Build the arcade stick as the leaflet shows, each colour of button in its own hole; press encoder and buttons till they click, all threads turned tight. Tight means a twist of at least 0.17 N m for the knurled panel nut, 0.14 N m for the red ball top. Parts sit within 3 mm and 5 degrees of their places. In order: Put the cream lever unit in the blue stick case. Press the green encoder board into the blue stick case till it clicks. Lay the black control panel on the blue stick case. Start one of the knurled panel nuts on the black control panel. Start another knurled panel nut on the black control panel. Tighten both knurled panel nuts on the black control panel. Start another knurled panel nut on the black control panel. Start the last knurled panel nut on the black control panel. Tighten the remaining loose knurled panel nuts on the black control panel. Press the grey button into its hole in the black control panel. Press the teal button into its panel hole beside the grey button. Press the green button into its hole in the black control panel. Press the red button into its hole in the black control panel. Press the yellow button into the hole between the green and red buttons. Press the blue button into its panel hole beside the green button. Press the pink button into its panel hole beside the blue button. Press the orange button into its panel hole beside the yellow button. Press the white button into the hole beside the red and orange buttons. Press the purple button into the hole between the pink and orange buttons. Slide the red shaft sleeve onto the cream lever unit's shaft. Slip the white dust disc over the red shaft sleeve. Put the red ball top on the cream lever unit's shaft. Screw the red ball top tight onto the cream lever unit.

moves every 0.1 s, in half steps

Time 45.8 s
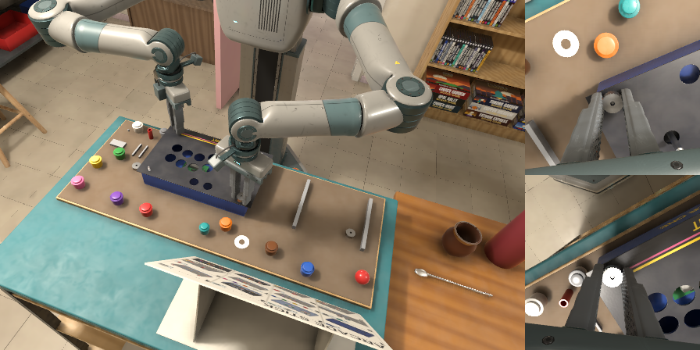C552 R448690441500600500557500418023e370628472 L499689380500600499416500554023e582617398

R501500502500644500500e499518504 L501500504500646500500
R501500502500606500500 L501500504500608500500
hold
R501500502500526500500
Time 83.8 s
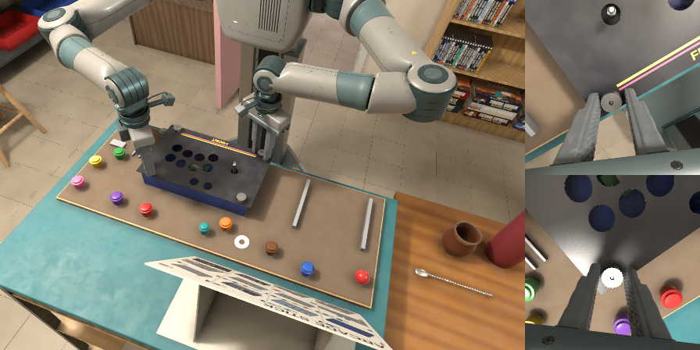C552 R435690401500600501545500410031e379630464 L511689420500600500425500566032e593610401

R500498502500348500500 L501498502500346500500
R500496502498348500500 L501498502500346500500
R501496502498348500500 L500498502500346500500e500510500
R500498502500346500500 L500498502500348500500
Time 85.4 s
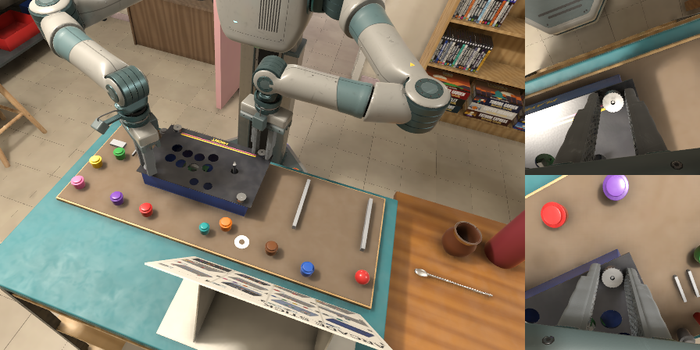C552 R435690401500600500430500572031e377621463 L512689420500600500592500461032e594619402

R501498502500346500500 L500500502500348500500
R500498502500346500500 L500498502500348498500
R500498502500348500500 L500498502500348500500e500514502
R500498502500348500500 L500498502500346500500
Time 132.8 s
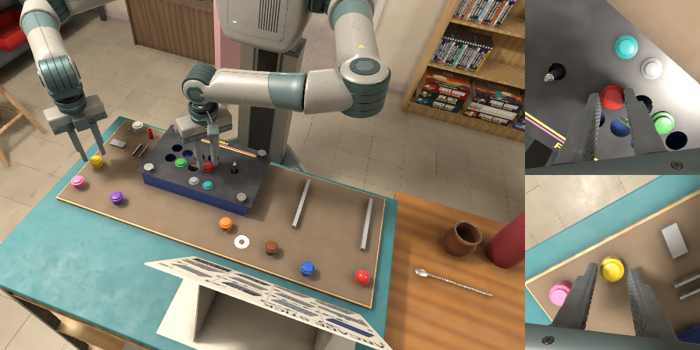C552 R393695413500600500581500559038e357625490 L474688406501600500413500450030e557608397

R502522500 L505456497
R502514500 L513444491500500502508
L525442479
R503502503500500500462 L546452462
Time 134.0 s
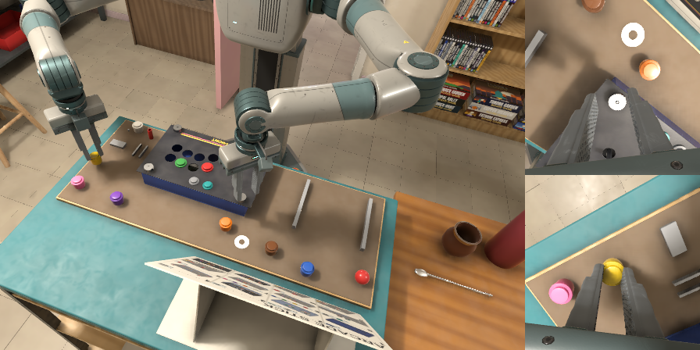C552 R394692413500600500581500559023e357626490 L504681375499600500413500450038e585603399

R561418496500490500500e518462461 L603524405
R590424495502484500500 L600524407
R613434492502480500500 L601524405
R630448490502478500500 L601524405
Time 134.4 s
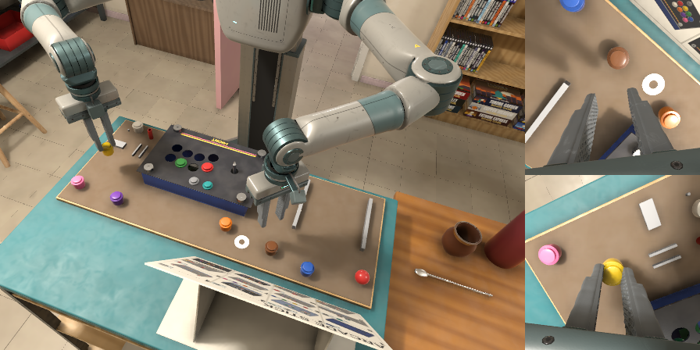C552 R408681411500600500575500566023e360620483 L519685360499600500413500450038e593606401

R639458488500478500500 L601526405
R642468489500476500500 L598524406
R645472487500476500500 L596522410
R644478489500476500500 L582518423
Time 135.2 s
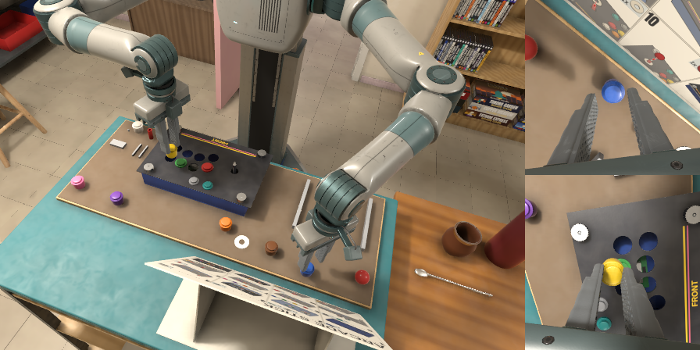C552 R453674406500600501556500583023e383617457 L542691338499600500413499450038e598611402

R600516493498482500500
R566528497500488500500
R537536499
R516534502
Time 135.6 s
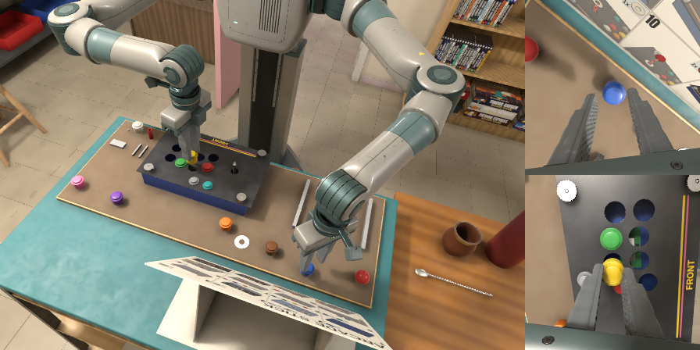C552 R464678405499600501550500586023e393619450 L542691338499600500413499450038e598611402

hold
hold
hold
hold
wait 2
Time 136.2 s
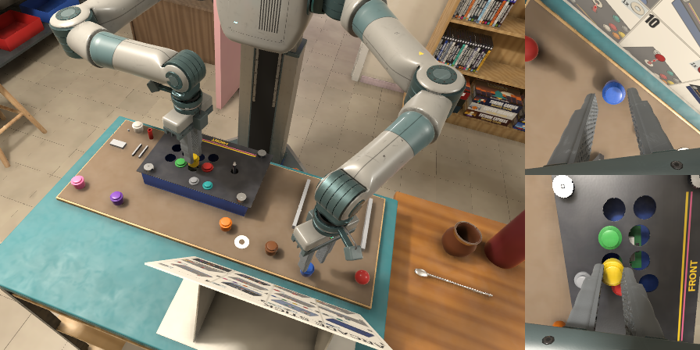C552 R465681405500600500550500587023e394621450 L542691338500600500413499450038e598611402

R495498503 L497498503
R493498503 L495498503
hold
hold
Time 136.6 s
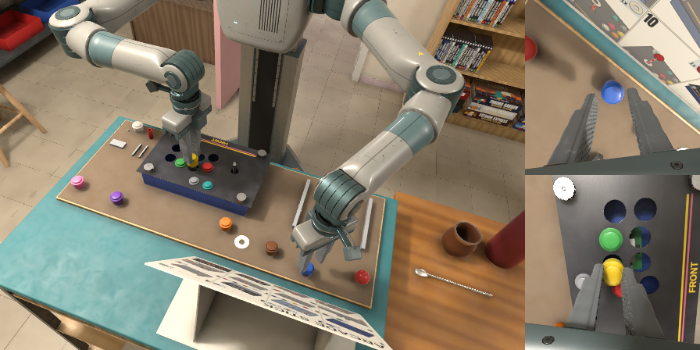C552 R464681405500600500550500587023e393621451 L541691338500600500413499450038e598611402

hold
R499498504
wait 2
R499508504 L497508503
R500516502 L497518505
R500522502 L497528505
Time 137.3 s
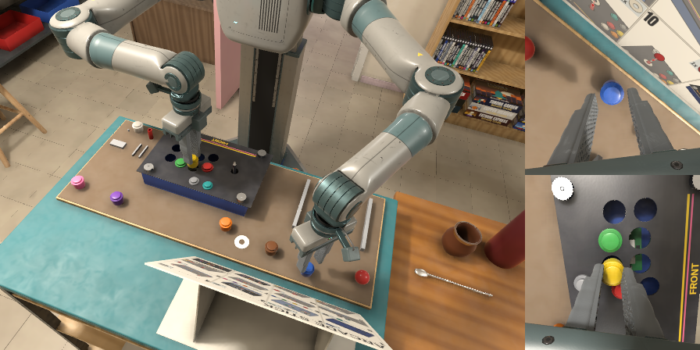C552 R464682405500600501550500587023e393622451 L541692338500600500413499450038e597612402

R500522502 L499530504
R499524504 L499524504
R499528504 L500516502
R499532504 L500508502
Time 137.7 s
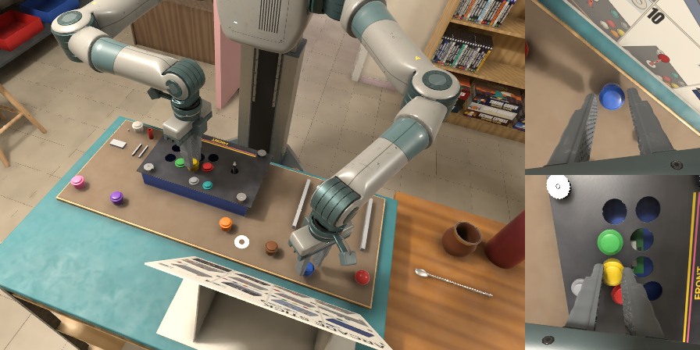C552 R464686405500600501550500587023e393624451 L541697338500600500413499450038e597614402

R500530502498500500500 L500504502500500498462
R500528502 L500498502
R500522502
hold
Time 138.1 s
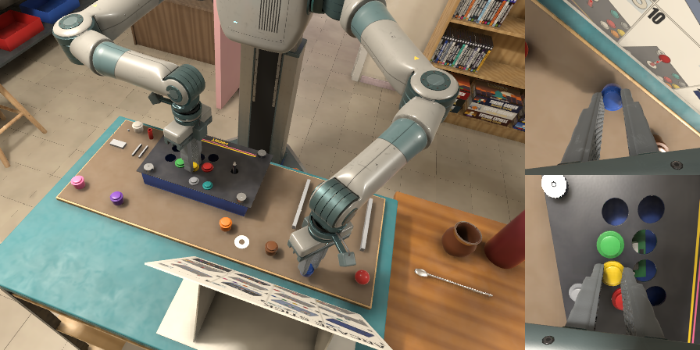C552 R464690405500600500550500587023e393627452 L541697338500600500413500450022e596614402

L499496504
R499508504 L500492502e494492499
R499502504 L498482501
R499496504 L498462501
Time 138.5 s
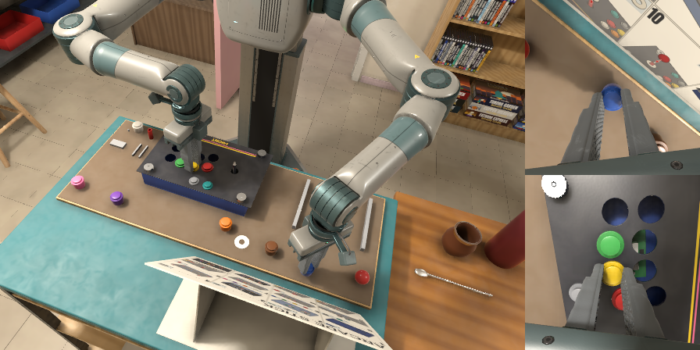C552 R464690405500600500550500587023e393627452 L541696338500600500413500450022e596613402

R499492504 L500444502
R499490504 L499438504
L499444504
L499460504
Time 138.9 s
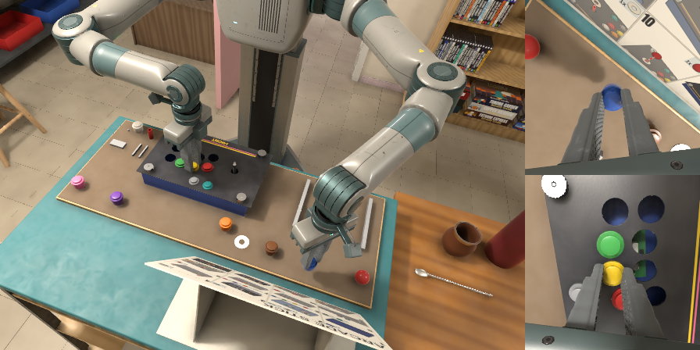C552 R464690405500600500550500587023e393626452 L541688338500600500413500450022e597609402

hold
hold
hold
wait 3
L499496506
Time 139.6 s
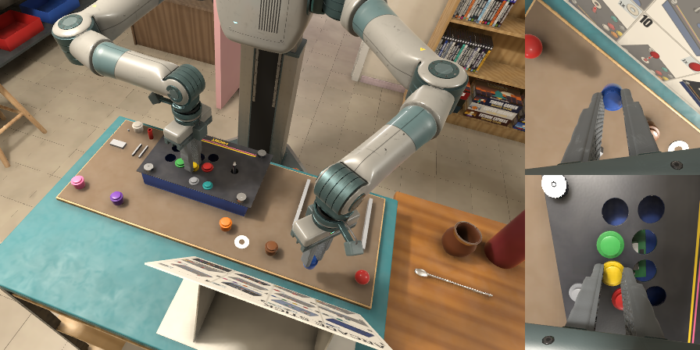C552 R464690405500600500550500587023e393626452 L541686338500600500413500450022e597608402

hold
hold
hold
R499494504500500500510 L491486510
R499496504500500500507 L481476520
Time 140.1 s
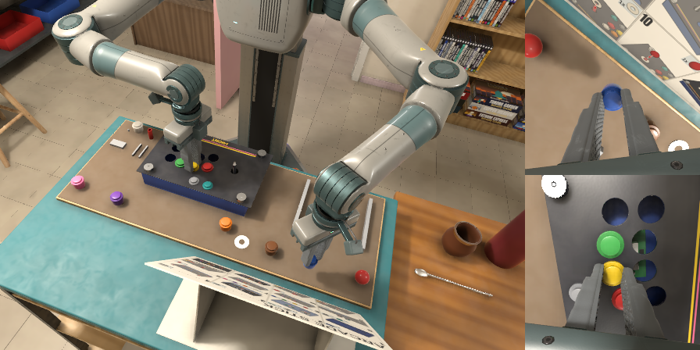C552 R464689405500600500550500587028e393626452 L541686338500600500413500450022e598608402

R499490504 L456468539
R497488503 L429466557
R496472501 L407470572
R488458499500500500508 L394474584
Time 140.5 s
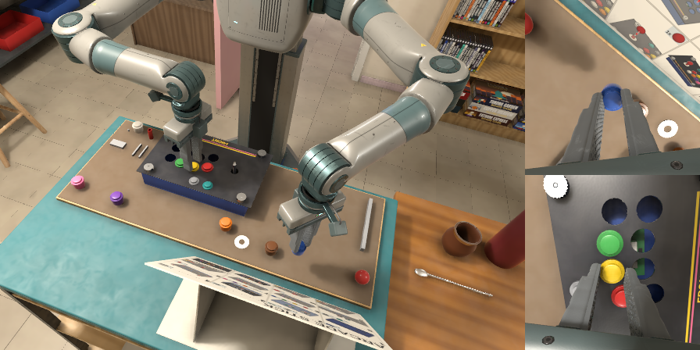C552 R464687405500600500550500587030e393625451 L532681346500600499413500450022e596605402

R467456498 L388476591
R442462494 L386480592e446488485
R408476488 L385482594e442484486
R382488484 L383484594
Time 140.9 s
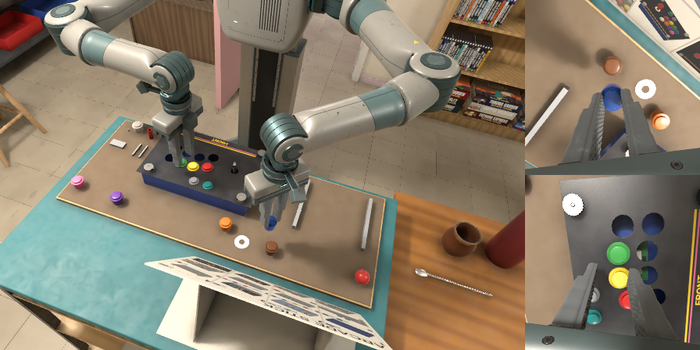C552 R457681404500600500550500587038e388621454 L514678359501600499413500450022e589603400

R364500482 L383486594
R359506481 L384484592
R359512481 L386484592
R359516481 L388484592500500502500
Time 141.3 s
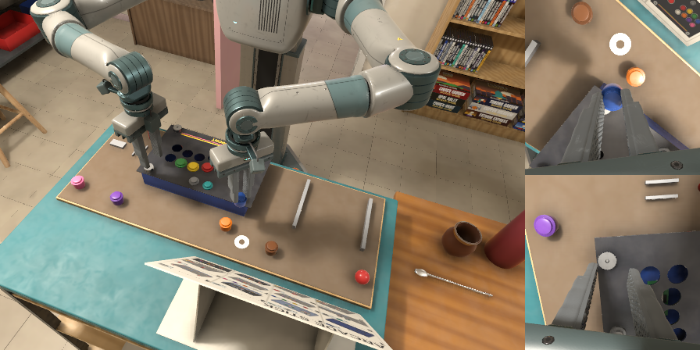C552 R435682401500600500550500587038e377621463 L496676374501600500413500450022e577601398

R359518481 L388484592
R359518481 L386484592
R359518479 L386486592e391490499
R361520479 L386486592
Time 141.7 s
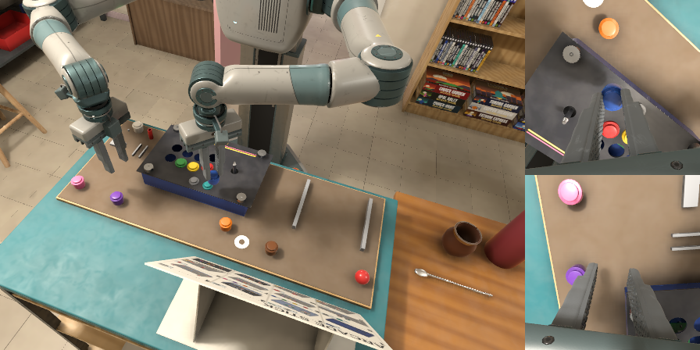C552 R416685398500600500550500587038e369621471 L480674386500600499413500450022e562599397

R365522480 L388488592
R372524484 L388490592
R398524486 L390498591
R426522491 L395506586
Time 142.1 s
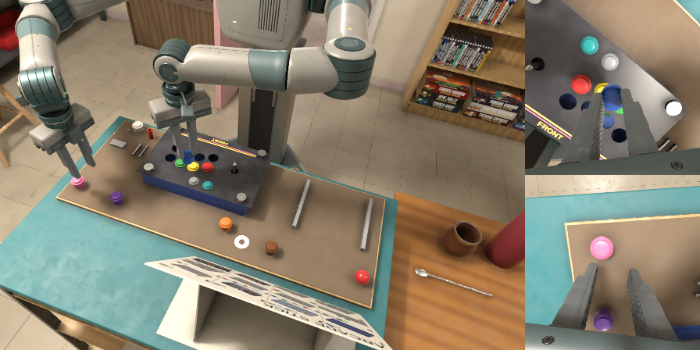C552 R394689395501600500550499587038e365622476 L462673401501600499413500450022e544598399

R460514495 L413518572
L436528555
L464534532
L483536519
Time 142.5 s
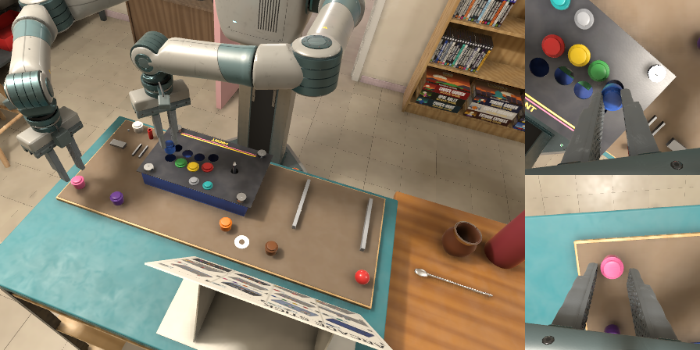C552 R387691394500600500550500587038e365623476 L448676412501600499413500450022e532601401

L496526509
L499516504
hold
L502500500
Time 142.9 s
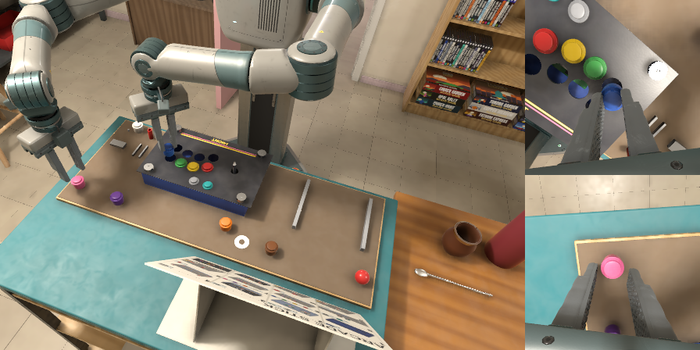C552 R387691394500600500550500587038e365623476 L447680413500600499413500450022e530603402

hold
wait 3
R506496501 L504498499
R506496499 L507498497
hold
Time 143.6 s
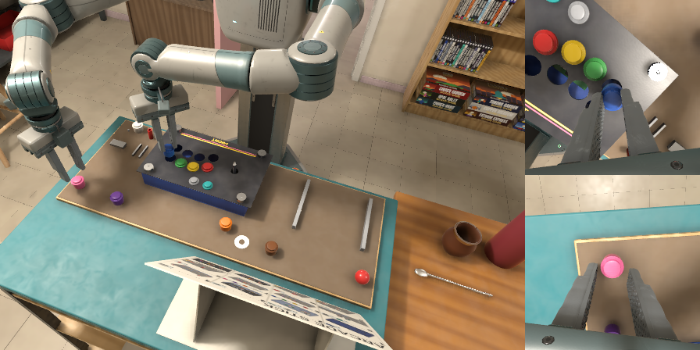C552 R387691394500600500550500587038e365622476 L447680413500600499413500450022e531603402

hold
R504498501
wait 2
R503508503 L501506502
R501520502 L501516502
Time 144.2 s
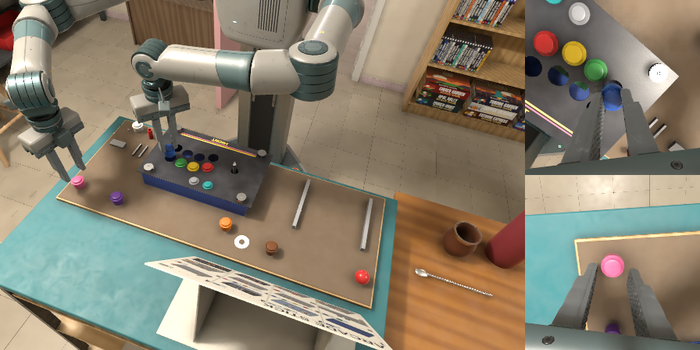C552 R388691394500600500550500587038e365623476 L447681413500600499413500450022e531603401

R501528502 L503522503
R501530502 L503522503
R501526502 L503526503
R503518503 L503528503
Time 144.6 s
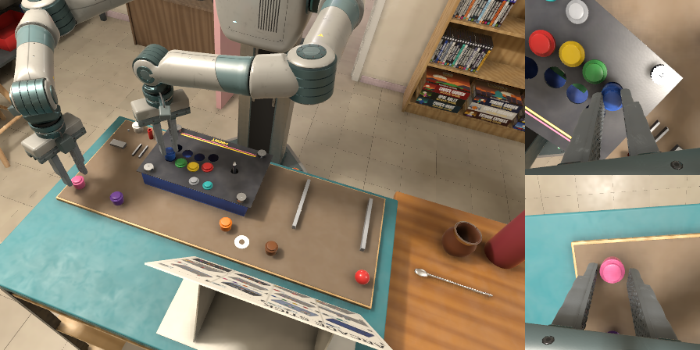C552 R387696394500600500550500587038e366625476 L447684413500600499413500450022e531605401

L502530500
R504502501500500500462 L502530500
L502526500
R502496500 L501522502
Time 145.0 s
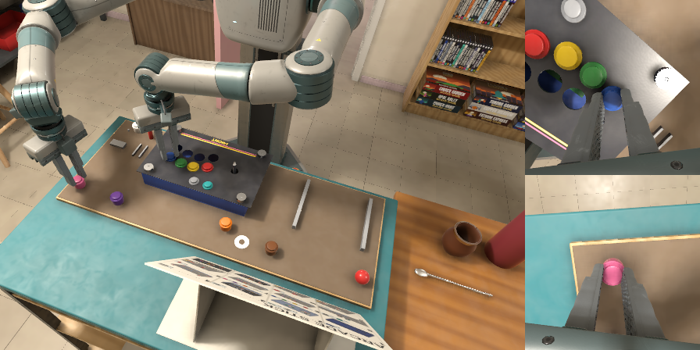C552 R387698394500600500550500587023e366626476 L447689413500600499413500450022e531608401

L503516503
hold
R502492500 L503508503
R502482500 L503502503
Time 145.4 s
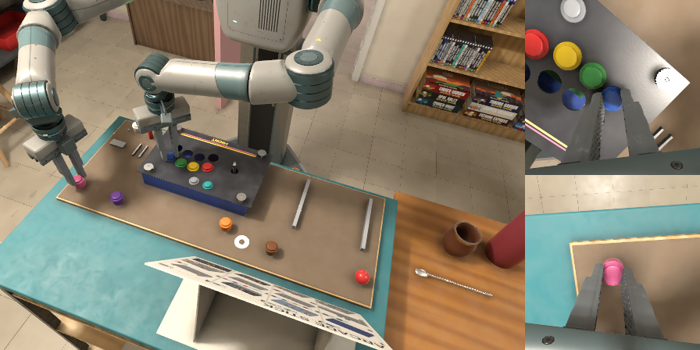C552 R388697394500600500550500587022e366626476 L447689413500600499413500450022e530609402

R502462500 L503496503
R501444502 L503492503
R501438502 L503490503
R503444503
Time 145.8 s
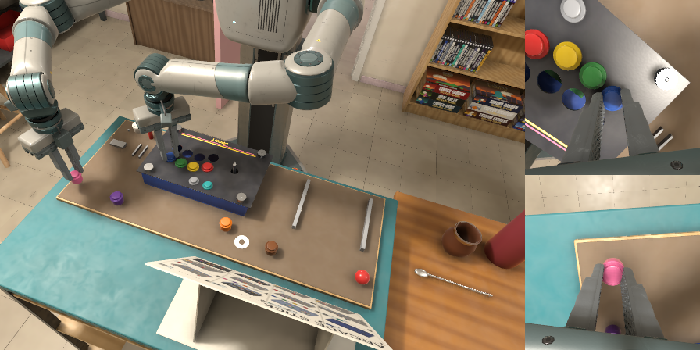C552 R387692394500600500550500587022e365622476 L447689413500600499413500450022e531608401

R503462503
hold
hold
R501494502
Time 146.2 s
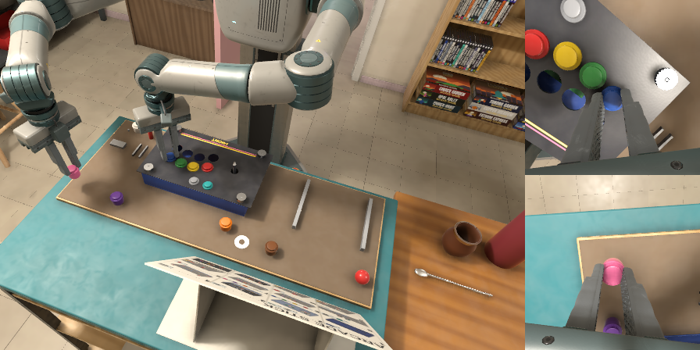C552 R387687394500600500550500587022e365620476 L447689413500600499413500450022e531608401

hold
hold
L503494503500500500510
L503496503500500500508
L504492501
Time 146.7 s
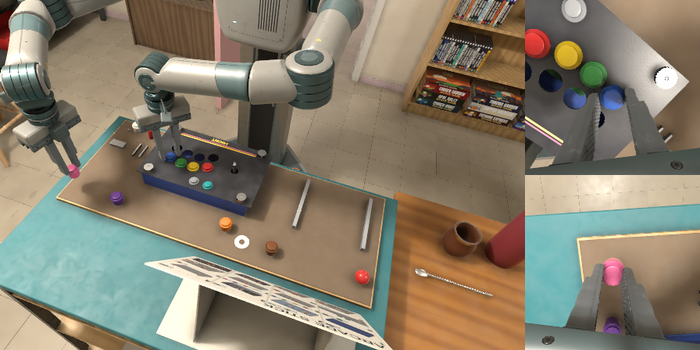C552 R387686394500600500550500587022e365620476 L447689413500600499413500450031e531608401

L502488500
Re506502491 L502476499e500482500
R505498503 L507468496500500500508
R517494508500504500500 L524468479500502500500
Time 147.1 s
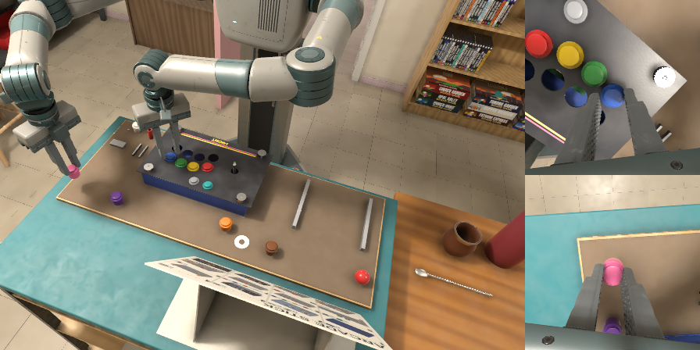C552 R387686394500600500550500587022e365620476 L447686413500600500413500450039e531606401

R531492516500510500500 L543474459500506500500
R559488528500518500500 L565484435500508500500
R585484539500526500500 L582490417500512500500
R605480550500534500500e503498495 L593496405500512500500
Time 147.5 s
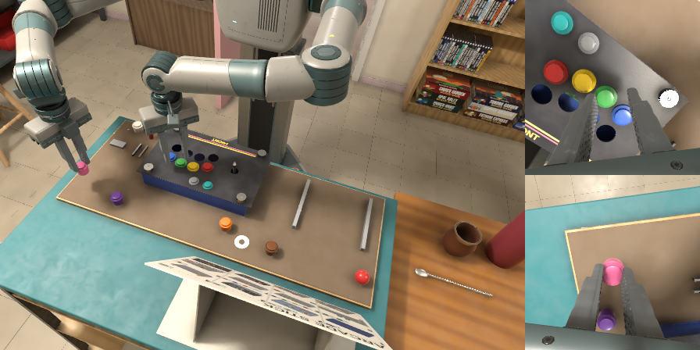C552 R395685397500600500557500582022e364620477 L455683404500600499412500453038e540604399

R617476554500538500500e506496491 L598498400500514500500
R621476560500540498500 L600500398500514500500
R623476560502540499500 L600502398500514500500
R625476561502542499500 L600508398500514500500
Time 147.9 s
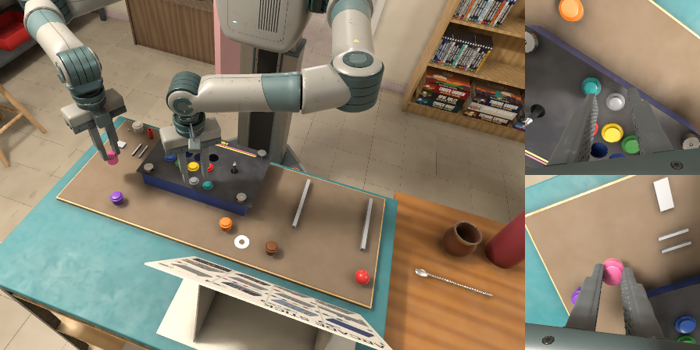C552 R413682405500600499573501568022e365620476 L470683388500600500408500460038e555604397

R626476559502542499500 L600512400500512500500
R626478559500542500500 L594522405498512500500
R624480558500540500500 L584528415498510500500
R622482558500540498500 L562534437498508500500
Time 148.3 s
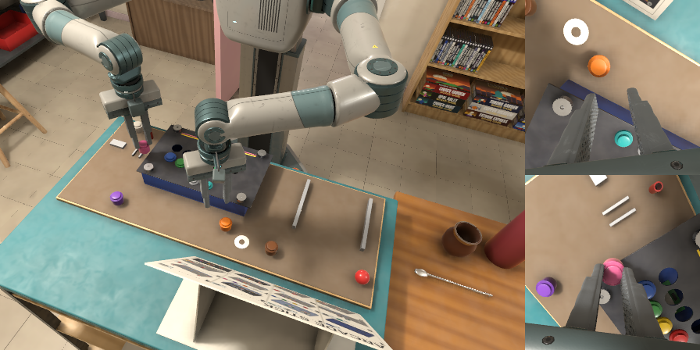C552 R430679413500600500585501552022e370620470 L483686374500600500406500466038e566607396

R612486555502538499500 L540532460
R590494546502530499500 L521524480
R566504534502522499500 L508514494498502500500
R538514521500512500500
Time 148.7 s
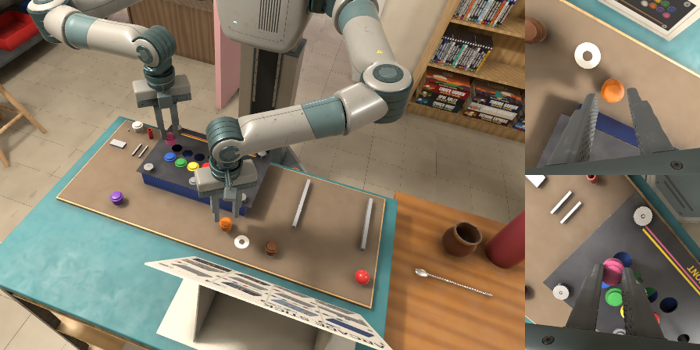C552 R447677421500600500594500535022e376621464 L490691367500600500405500469038e569610397

R518522512
R507518506
hold
hold
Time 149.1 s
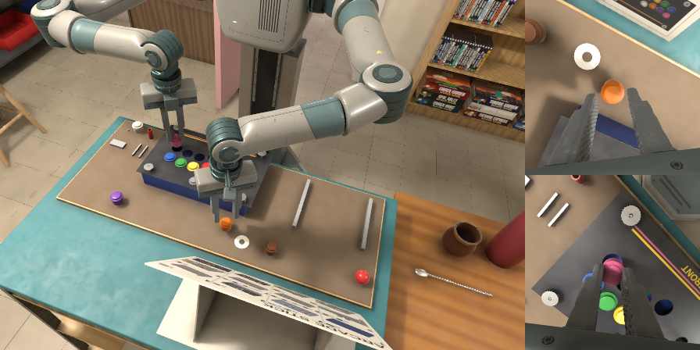C552 R450680423500600500595500531022e377623463 L490691366500600499405500469038e569610397

L501496502
hold
R501498502
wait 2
R500498502 L500498502
hold
L499498504
R499500504
hold
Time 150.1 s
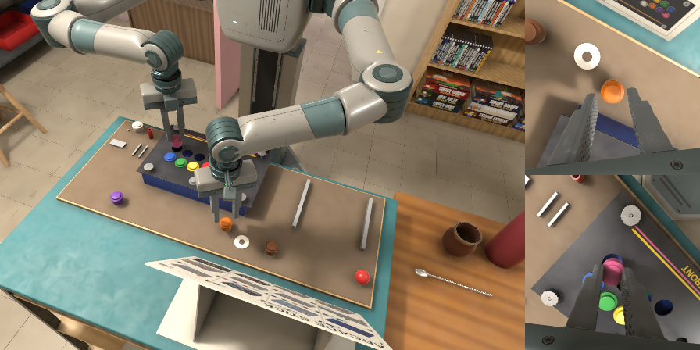C552 R450681423500600500595500531022e377623463 L490691367500600499405500469038e569610397

hold
R500498502 L500498502
hold
R500502500 L500504502
R500510500 L501516502
R501518502 L501526502
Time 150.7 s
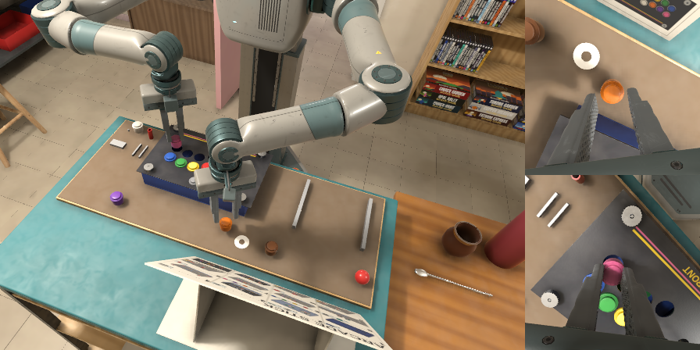C552 R450681423500600500595500531022e377624463 L490692367500600499405500469038e569610397

R501522502 L502532500
R501524502 L500528500
R501528502 L500522502
R500530502 L500514502
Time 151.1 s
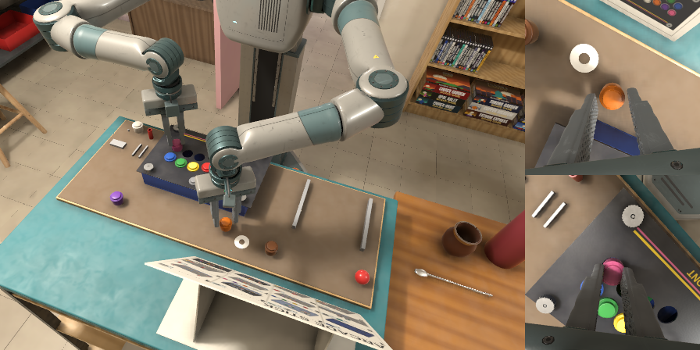C552 R450686423500600500595500532022e377626464 L490697367500600499405500469038e568613397

R500530502
R500528502 L501500502500500500462
R501524502
R501518502 L501496502
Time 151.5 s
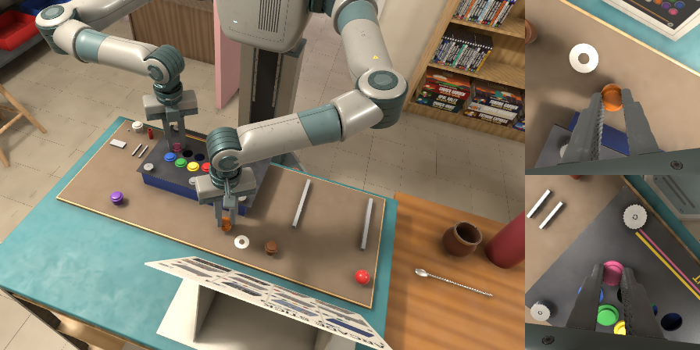C552 R450690422499600500595501532022e377629464 L490697367500600499405500469023e568614397

hold
R500512502 L500494500
R500506502 L500490500
R500500502 L500474500
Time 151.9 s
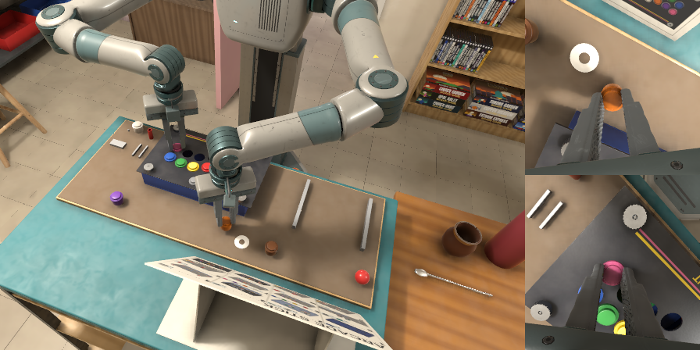C552 R450690422499600500595501531023e377629464 L490697367500600499405500469023e568613397

R500494502e498492500 L500454500e498470500
R500492502 L500440502
L500440502
L499452504
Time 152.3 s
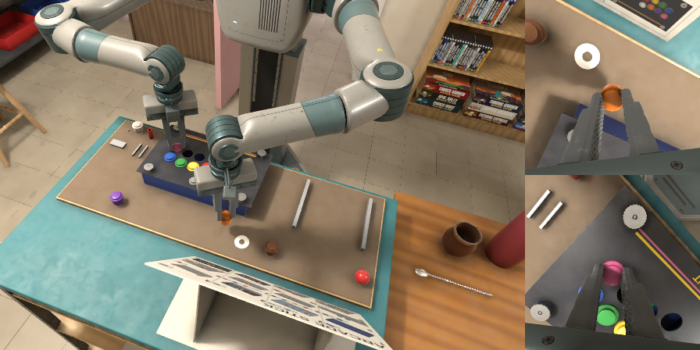C552 R450690423499600500595501531023e377628464 L490690366500600499405500469023e569608397

hold
hold
L501494502
hold
hold
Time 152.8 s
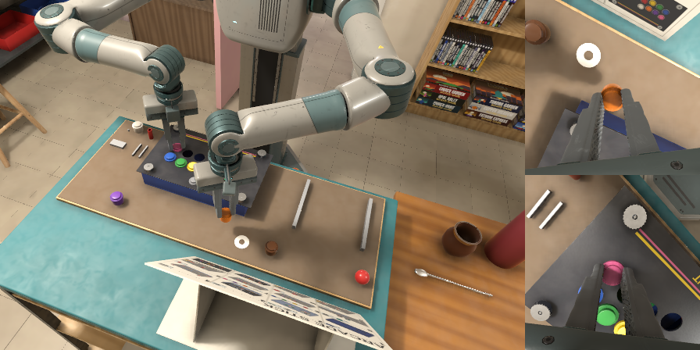C552 R450690423499600500595501531023e377628464 L490686366500600499405500469023e569606397

R500494502500500498510
R500496502500500498507
R501492502
R501486504 L499496504
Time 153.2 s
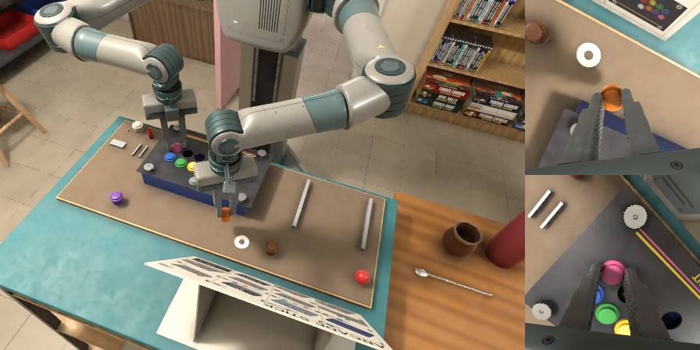C552 R450689422500600500595500531030e377627465 L490686367500600499405500469023e569606397

R499472504 L498486510
R491460510500500500508 L493470521
R471464526 L478458550
R446474545 L465452580
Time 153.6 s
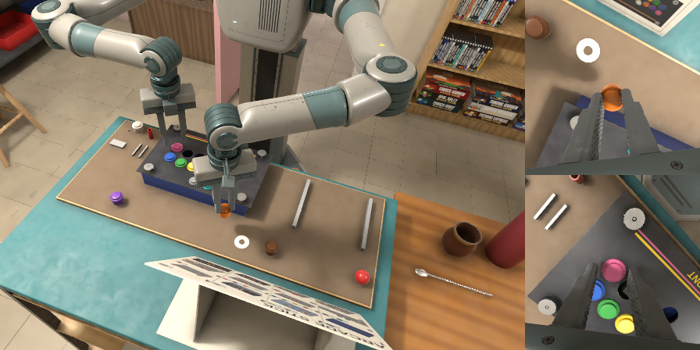C552 R449684423500600500595500531038e375625465 L489683369500600499405500469023e569604397

R419492565 L449456609
R401504579 L441462626
R390516589 L437472635
R388522591 L437478637
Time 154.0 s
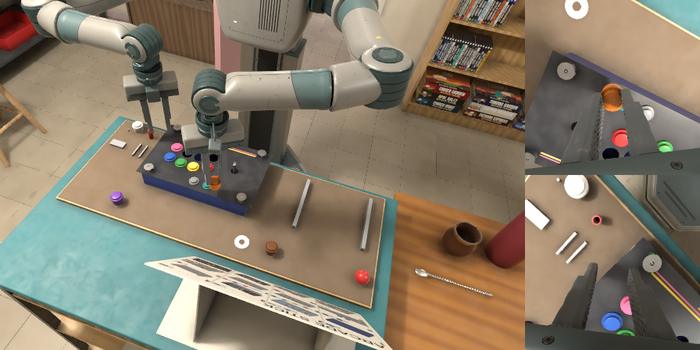C552 R435684435500600500595500531038e363624479 L480677387500600499405500469023e564601397

R388526589 L436484639
R396530584e430498629 L439492634e430486502
R415530570 L450504616e433496505
R440526552 L462514590
